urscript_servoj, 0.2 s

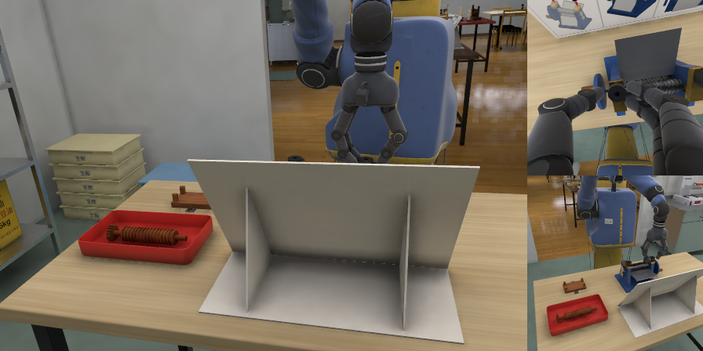R joints 148 -5 -143 97 -25 51 -74, 737 109 172, 1 0 -100, -2 -100 0, 36, tips 0 -30 176, 15 28 178, -15 29 178. Torso joints 448. Camera 1589 312 492, -82 -43 -38, -44 89 -7
servoj([2.5838, -0.0885, -2.4960, 1.6955, -0.4357, 0.8845, -1.2990])
rq_move(194)
set_thumb([0.000, -0.030, 0.176])
set_index([0.015, 0.028, 0.178])
set_middle([-0.015, 0.029, 0.178])
set_torso([0.448])

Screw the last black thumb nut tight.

servoj([2.6108, -0.1211, -2.5566, 1.7003, -0.3214, 0.8952, -1.6531])
rq_move(195)
